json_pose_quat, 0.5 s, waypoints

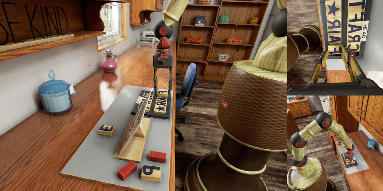R 504 -65 64, -8 2 -100, 97 -24 -9, 49. Camera 656 652 396, -7 -89 -45, -100 6 4
{"arm": {"position": [0.504, -0.065, 0.064], "rotation": [0.035, -0.786, -0.616, 0.026], "gripper": 0.049}}

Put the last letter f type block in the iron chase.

{"arm": {"position": [0.506, -0.063, 0.053], "rotation": [0.017, -0.787, -0.617, 0.010], "gripper": 0.038}}
